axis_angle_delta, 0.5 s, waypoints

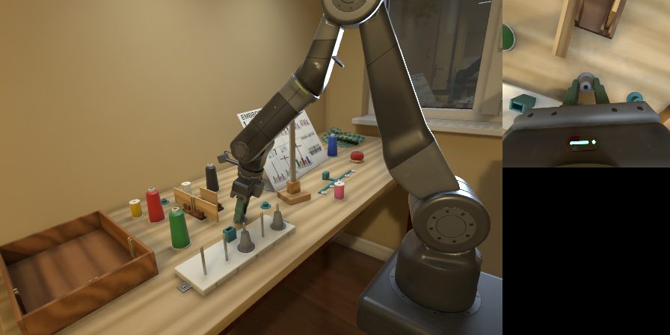R 525 112 24, 27 12 -96, 40 -92 0, 27. Base. Camera -32 606 419, 67 -66 -33, -72 -69 -7

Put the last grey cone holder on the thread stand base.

position: -0.7 1.3 2.7; rotation: -0.02 0.07 1.00 1.0; gripper: 0.0
base: 0.0 0.0 0.0
